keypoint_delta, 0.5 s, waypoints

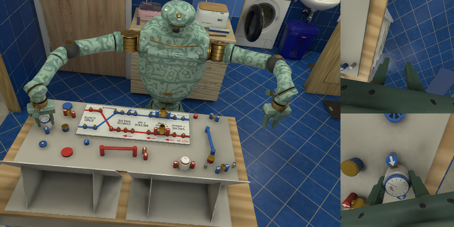R -497 1004 934, 1 100 0, -93 1 -36, 49. L 562 872 900, 1 100 1, 100 -1 8, 34. Base. Camera 1045, 7 68 73, 99 -11 0

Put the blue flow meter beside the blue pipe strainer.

R529461508490500496512500504 L500500500 B500501500
